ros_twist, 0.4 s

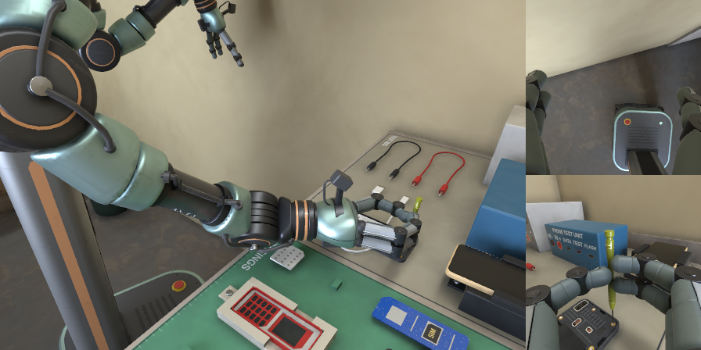R 334 -523 79, 83 -55 0, -55 -83 2, 0, tips 0 -10 130, 12 6 131, -12 6 131. L 439 242 161, 37 0 -93, 0 -100 0, 126, tips 0 75 145, 12 -74 147, -12 -74 147. Base. Camera -75 -741 398, 47 72 -51, 84 -55 0

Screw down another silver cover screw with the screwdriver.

right_twist: {linear: {x: -0.005, y: -0.001, z: 0.000}, angular: {x: 0.00, y: 0.01, z: -0.80}}
right_gripper: {position: 0.000}
right_thumb: {thumb_x: 0.000, thumb_y: 0.000, thumb_z: 0.000}
right_index: {index_x: 0.000, index_y: 0.000, index_z: 0.000}
right_middle: {middle_x: 0.000, middle_y: 0.000, middle_z: 0.000}
left_twist: {linear: {x: 0.000, y: 0.000, z: 0.000}, angular: {x: 0.00, y: 0.00, z: 0.00}}
left_gripper: {position: 0.126}
left_thumb: {thumb_x: 0.000, thumb_y: 0.000, thumb_z: 0.000}
left_index: {index_x: 0.000, index_y: 0.000, index_z: 0.000}
left_middle: {middle_x: 0.000, middle_y: 0.000, middle_z: 0.000}
cmd_vel: {linear: {x: 0.000, y: 0.000}, angular: {z: 0.000}}
